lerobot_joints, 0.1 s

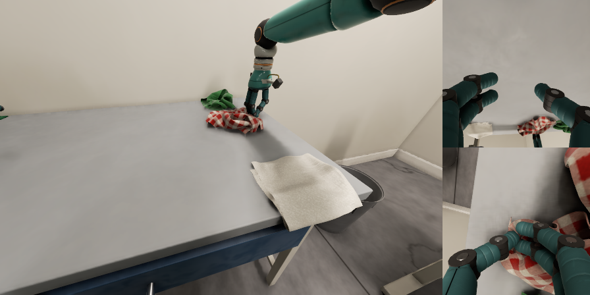R joints 92 35 -65 27 82 -80 -100, 672 -279 776, 1 0 -100, -34 94 0, 0, tips 0 -5 142, 12 8 145, -12 5 144. L joints 118 91 -112 105 -57 51 24, 489 295 901, 11 -38 -92, 99 5 9, 43, tips 0 31 146, 12 -30 147, -12 -30 146. Torso joints 429. Base. Head -14 34. Camera 188 -22 982, 80 -20 -56, -25 -97 0
{"right_j1.pos": 91.6, "right_j2.pos": 35.5, "right_j3.pos": -65.0, "right_j4.pos": 27.2, "right_j5.pos": 81.7, "right_j6.pos": -80.0, "right_j7.pos": -100.0, "right_grip.pos": 0, "right_thumb_x.pos": 0.0, "right_thumb_y.pos": -4.7, "right_thumb_z.pos": 142.4, "right_index_x.pos": 11.5, "right_index_y.pos": 7.8, "right_index_z.pos": 144.6, "right_middle_x.pos": -11.5, "right_middle_y.pos": 4.8, "right_middle_z.pos": 144.0, "left_j1.pos": 118.2, "left_j2.pos": 90.7, "left_j3.pos": -112.5, "left_j4.pos": 105.2, "left_j5.pos": -57.2, "left_j6.pos": 50.6, "left_j7.pos": 23.6, "left_grip.pos": 34, "left_thumb_x.pos": 0.0, "left_thumb_y.pos": 30.8, "left_thumb_z.pos": 145.7, "left_index_x.pos": 11.5, "left_index_y.pos": -29.6, "left_index_z.pos": 146.6, "left_middle_x.pos": -11.5, "left_middle_y.pos": -29.7, "left_middle_z.pos": 146.5, "t1.pos": 429.1, "forward.pos": 0.0, "left.pos": 0.0, "turn_left.pos": 0.0, "pan.pos": -14.2, "tilt.pos": 34.3}

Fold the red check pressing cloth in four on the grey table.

{"right_j1.pos": 91.7, "right_j2.pos": 36.7, "right_j3.pos": -64.8, "right_j4.pos": 29.4, "right_j5.pos": 81.5, "right_j6.pos": -80.7, "right_j7.pos": -98.9, "right_grip.pos": 0, "right_thumb_x.pos": 0.0, "right_thumb_y.pos": 14.3, "right_thumb_z.pos": 130.4, "right_index_x.pos": 11.5, "right_index_y.pos": -8.9, "right_index_z.pos": 137.3, "right_middle_x.pos": -11.5, "right_middle_y.pos": -8.8, "right_middle_z.pos": 136.8, "left_j1.pos": 118.3, "left_j2.pos": 90.8, "left_j3.pos": -112.5, "left_j4.pos": 105.3, "left_j5.pos": -57.3, "left_j6.pos": 50.6, "left_j7.pos": 23.6, "left_grip.pos": 34, "left_thumb_x.pos": 0.0, "left_thumb_y.pos": 31.0, "left_thumb_z.pos": 145.7, "left_index_x.pos": 11.5, "left_index_y.pos": -29.8, "left_index_z.pos": 146.6, "left_middle_x.pos": -11.5, "left_middle_y.pos": -29.6, "left_middle_z.pos": 146.4, "t1.pos": 429.1, "forward.pos": -0.2, "left.pos": 0.0, "turn_left.pos": 0.0, "pan.pos": -14.2, "tilt.pos": 34.3}
